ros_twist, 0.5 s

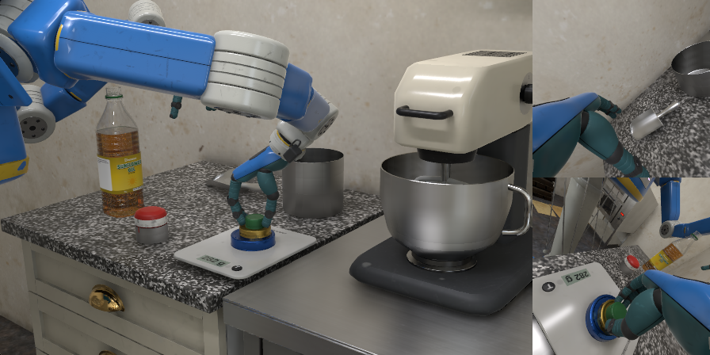R 443 -316 65, 0 0 -100, -26 97 0, 30, tips 16 23 124, 21 68 125, 4 69 125. L 614 3 207, 0 0 -100, -100 0 0, 96, tips 15 12 123, 21 -106 124, 4 -106 125. Camera -417 -1071 466, 74 62 -27, 64 -77 -2

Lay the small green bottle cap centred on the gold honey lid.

right_twist: {linear: {x: 0.001, y: -0.001, z: 0.080}, angular: {x: 0.00, y: 0.00, z: 0.00}}
right_gripper: {position: 0.087}
right_thumb: {thumb_x: -0.002, thumb_y: -0.062, thumb_z: 0.000}
right_index: {index_x: 0.000, index_y: 0.070, index_z: -0.001}
right_middle: {middle_x: 0.000, middle_y: 0.070, middle_z: 0.000}
left_twist: {linear: {x: 0.000, y: 0.000, z: 0.000}, angular: {x: 0.00, y: 0.00, z: 0.00}}
left_gripper: {position: 0.096}
left_thumb: {thumb_x: 0.000, thumb_y: 0.000, thumb_z: 0.000}
left_index: {index_x: 0.000, index_y: 0.000, index_z: 0.000}
left_middle: {middle_x: 0.000, middle_y: 0.000, middle_z: 0.000}
